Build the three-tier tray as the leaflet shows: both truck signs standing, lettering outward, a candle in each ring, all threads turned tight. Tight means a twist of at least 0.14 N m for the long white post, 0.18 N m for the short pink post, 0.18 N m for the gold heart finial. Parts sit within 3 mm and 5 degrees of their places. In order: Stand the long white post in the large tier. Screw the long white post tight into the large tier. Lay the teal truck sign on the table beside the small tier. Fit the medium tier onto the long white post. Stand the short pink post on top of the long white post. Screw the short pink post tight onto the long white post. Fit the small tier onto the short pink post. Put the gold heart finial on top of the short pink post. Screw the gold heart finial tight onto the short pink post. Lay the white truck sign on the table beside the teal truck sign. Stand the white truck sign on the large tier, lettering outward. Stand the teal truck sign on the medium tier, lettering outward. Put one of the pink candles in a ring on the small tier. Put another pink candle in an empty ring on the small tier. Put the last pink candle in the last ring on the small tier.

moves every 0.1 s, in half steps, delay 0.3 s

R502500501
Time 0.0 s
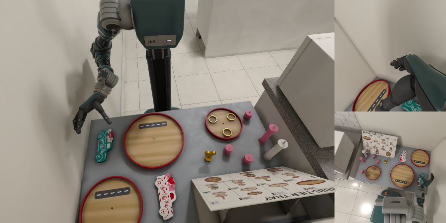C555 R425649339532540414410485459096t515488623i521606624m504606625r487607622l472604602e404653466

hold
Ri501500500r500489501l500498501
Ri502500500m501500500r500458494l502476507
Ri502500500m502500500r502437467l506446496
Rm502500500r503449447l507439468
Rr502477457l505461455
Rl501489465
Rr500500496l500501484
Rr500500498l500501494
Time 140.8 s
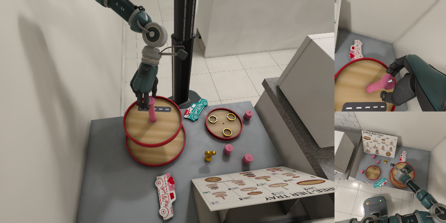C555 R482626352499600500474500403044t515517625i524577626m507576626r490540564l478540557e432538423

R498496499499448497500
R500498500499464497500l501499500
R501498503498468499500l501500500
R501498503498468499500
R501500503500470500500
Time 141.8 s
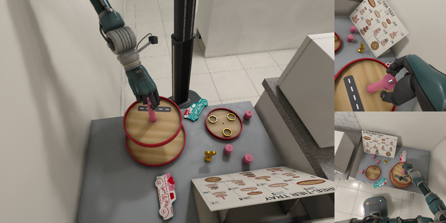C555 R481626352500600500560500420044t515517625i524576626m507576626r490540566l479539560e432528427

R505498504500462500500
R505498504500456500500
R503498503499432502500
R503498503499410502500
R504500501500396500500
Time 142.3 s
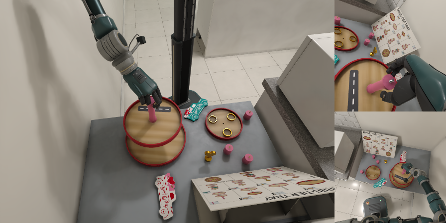C555 R482626352500600500584500446044t515517625i524576626m507576626r490540566l479539560e431535427

R502500501500392500500
R501500503500392500500
R501498504499392502500
R498498506499392502500
R498498506501400503500
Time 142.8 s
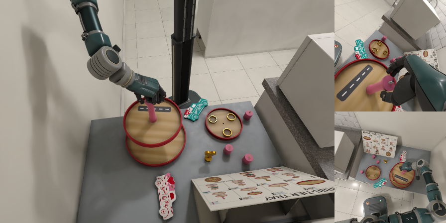C555 R482626352501600500595499531044t515517625i524576626m507576626r490540566l479539560e438548413

R499500504501434503500
hold
hold
hold
hold
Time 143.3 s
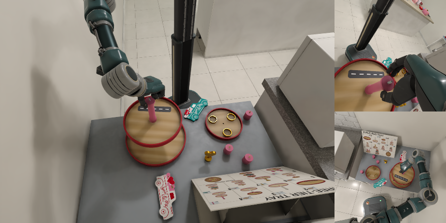C555 R482626352502600501555499584044t515517625i524576626m507576626r490540566l479539560e447556403

Rt500503500i500495500m500496500
Rt500506500i500493500m500494500
Ri500493500m500494500
Rt500500499i500493499m500494499
Ri500493499m500494499
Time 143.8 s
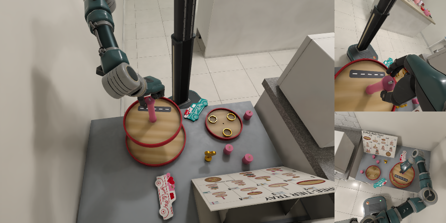C555 R482626352501600501555499583039t515519625i524572626m507573626r490540566l479539560e447556403

Rt500501500i500498500m500499500
Rt500508499i500498499m500499499l500500499
Rt500511499i499497499m500498499r500500497l500500497
R501498503500504500500
R502498505500524500500m500496499r500500497
R502498505500552500500t501508499r500500497l501500498
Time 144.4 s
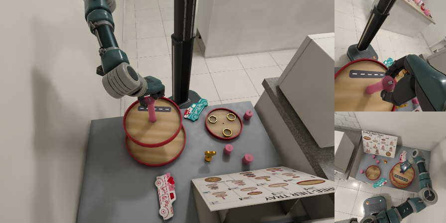C555 R482626353501600501555499583033t515520624i524568626m507569625r490540566l479539559e447556403

R502498505498580499500i500495499l501501498
R501498503498598499500r500500497l500501498
R501498503500606500500
R501498503500608500500i499496499r500501498l500500498
R501498503498608499500
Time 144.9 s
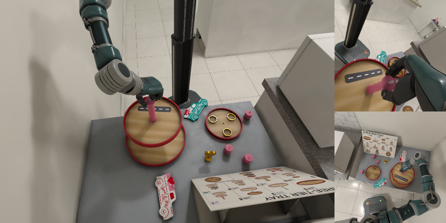C555 R482626352500600500585500553032t515521624i524567625m507568625r490540561l479540555e440550411

R501498504498606499500e470448557
R501498504499590497500t503509499r499501499l500501499
R501500504498572499500
R499500504500564500500
R501500504500556500500t502507499r500502499
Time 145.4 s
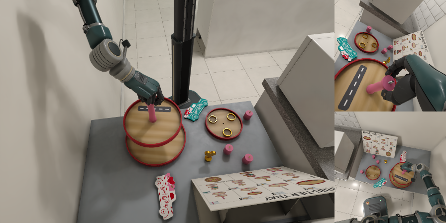C555 R482626352500600500590500457032t514521624i524567625m507569626r490541558l479540553e431537425

R501500504500544500500
R501500504499536502500
R502500505500532500500e506480494
R502500507500530500500
R502500507500532500500
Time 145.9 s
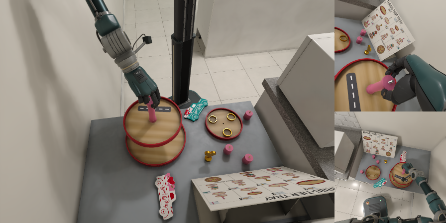C555 R482626352500600500564500423032t515522625i524568626m507570626r490543557l478541552e432528426

R502500507499534502500e489522513
R502500505499542502500
R501500504499554502500
R501500504500564500500
R501498504500576500500
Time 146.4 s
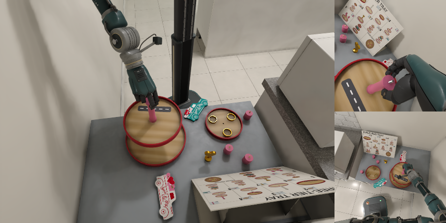C555 R482626352500600500539500408032t515522625i524568626m507570626r490543557l478541552e431530428

R501500504501592503500
R499500504501604503500
R499500504501608503500
R499500504502608501500
R500498506502610501500
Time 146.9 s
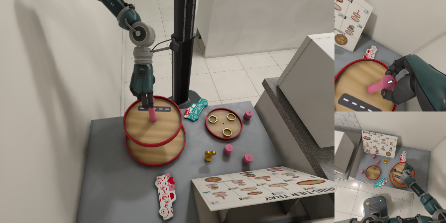C555 R482626352500600500473500404032t516522625i524568626m507570626r490543557l478541552e433540422

R500498506501610503500
R500500506501608503500e552546442
R500500506502608501500
R502498507502608501500
R502498507502584501500
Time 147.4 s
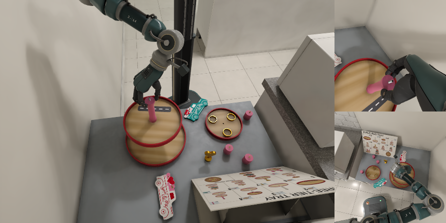C555 R481626352500600500405500468032t517522625i524568626m507569626r490543557l478541552e444554406

R502498505500542500500
hold
hold
R501498504
Rt500504499i499497499m500498499
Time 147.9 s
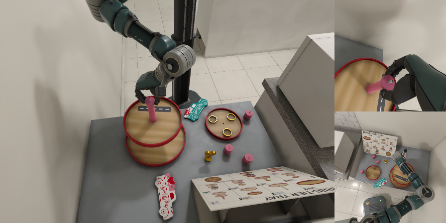C555 R482626352500600501406500534032t517521625i524568626m507569625r490543557l478541552e451559401

R501498504500494500500t499500500i500500501m500501500
R501498504500480500500t500499500i500501500
R501498503499462502500t500499500i500502500m500502500
R501500503499438502500t500498500i500502499m500503500
R501500503498414499500t500497500i500503500m500503500
